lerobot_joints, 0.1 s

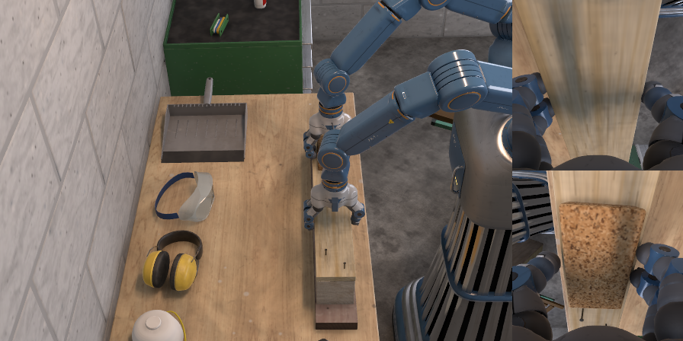R joints -35 62 -21 81 4 45 21, 520 49 158, 0 5 -100, 100 0 0, 72, tips 0 -48 116, 15 46 118, -15 46 117. L joints 15 47 4 91 -34 43 13, 520 273 132, 0 0 -100, -100 0 0, 83, tips 0 52 116, 16 -54 117, -15 -55 117. Torso joints 335. Camera 597 1490 1426, 6 -73 -68, -100 -3 -5
{"right_j1.pos": -34.8, "right_j2.pos": 62.3, "right_j3.pos": -20.7, "right_j4.pos": 81.3, "right_j5.pos": 3.7, "right_j6.pos": 45.0, "right_j7.pos": 20.7, "right_grip.pos": 62, "right_thumb_x.pos": 0.0, "right_thumb_y.pos": -48.2, "right_thumb_z.pos": 116.2, "right_index_x.pos": 15.5, "right_index_y.pos": 46.0, "right_index_z.pos": 117.6, "right_middle_x.pos": -15.1, "right_middle_y.pos": 46.1, "right_middle_z.pos": 117.4, "left_j1.pos": 15.1, "left_j2.pos": 46.8, "left_j3.pos": 4.3, "left_j4.pos": 91.0, "left_j5.pos": -34.0, "left_j6.pos": 43.1, "left_j7.pos": 13.3, "left_grip.pos": 73, "left_thumb_x.pos": 0.0, "left_thumb_y.pos": 51.5, "left_thumb_z.pos": 115.8, "left_index_x.pos": 15.5, "left_index_y.pos": -54.4, "left_index_z.pos": 117.3, "left_middle_x.pos": -15.1, "left_middle_y.pos": -54.5, "left_middle_z.pos": 117.2, "t1.pos": 334.5}

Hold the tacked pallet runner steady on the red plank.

{"right_j1.pos": -35.7, "right_j2.pos": 59.9, "right_j3.pos": -21.1, "right_j4.pos": 81.7, "right_j5.pos": 3.4, "right_j6.pos": 47.1, "right_j7.pos": 21.0, "right_grip.pos": 83, "right_thumb_x.pos": 0.0, "right_thumb_y.pos": -62.0, "right_thumb_z.pos": 116.2, "right_index_x.pos": 15.5, "right_index_y.pos": 60.8, "right_index_z.pos": 117.6, "right_middle_x.pos": -15.1, "right_middle_y.pos": 60.4, "right_middle_z.pos": 117.4, "left_j1.pos": 15.1, "left_j2.pos": 46.7, "left_j3.pos": 4.2, "left_j4.pos": 91.2, "left_j5.pos": -34.1, "left_j6.pos": 43.0, "left_j7.pos": 13.4, "left_grip.pos": 71, "left_thumb_x.pos": 0.0, "left_thumb_y.pos": 51.5, "left_thumb_z.pos": 115.8, "left_index_x.pos": 15.5, "left_index_y.pos": -54.5, "left_index_z.pos": 117.3, "left_middle_x.pos": -15.1, "left_middle_y.pos": -54.6, "left_middle_z.pos": 117.2, "t1.pos": 334.6}
